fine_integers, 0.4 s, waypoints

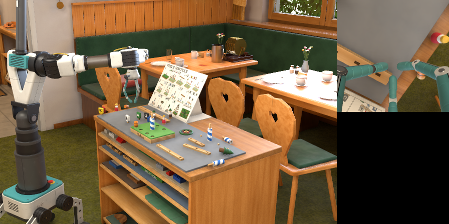R 568 -332 827, -1 -3 -100, 40 92 -3, 19, tips 0 -16 199, 14 7 199, -14 8 199. Base. Camera -1496 -1869 1628, 80 50 -32, 53 -85 0
56789,-33176,82736,-6370,-30721,452,1903,0,-1634,19916,1361,750,19920,-1372,800,19918,0,0,0

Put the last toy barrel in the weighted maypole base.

56057,-33538,82879,-6388,-30805,-804,1995,0,-1671,19926,1432,778,19939,-1443,836,19936,-8,7,-3
